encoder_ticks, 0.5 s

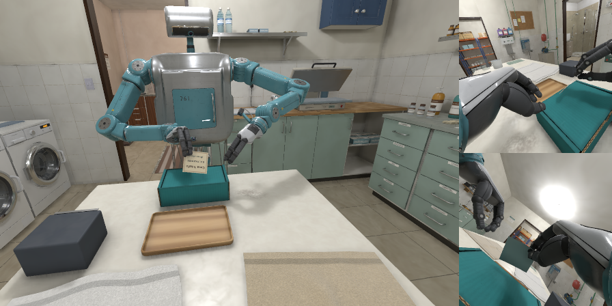R joints 38 29 -73 111 128 56 -91, 514 -20 149, 80 25 -55, 52 16 84, 0, tips 15 43 123, 21 53 125, 3 52 125. L joints 65 52 -80 102 60 -19 50, 531 111 130, 6 -61 -79, -93 25 -27, 12, tips 15 -33 125, 21 -60 125, 4 -60 125. Torso joints 383. Base. Camera 1154 36 384, -93 11 -35, 13 99 -2
2482,2374,1214,3306,3504,2683,1013,0,15,43,123,21,53,125,3,52,125,2786,2636,1135,3203,2726,1835,2619,12,15,-33,125,21,-60,125,4,-60,125,383,0,0,2048

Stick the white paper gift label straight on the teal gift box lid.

2476,2372,1208,3285,3486,2675,1036,0,17,70,109,19,30,112,5,39,118,2785,2630,1117,3189,2718,1853,2624,12,15,-33,125,21,-60,125,4,-60,125,391,0,0,2048
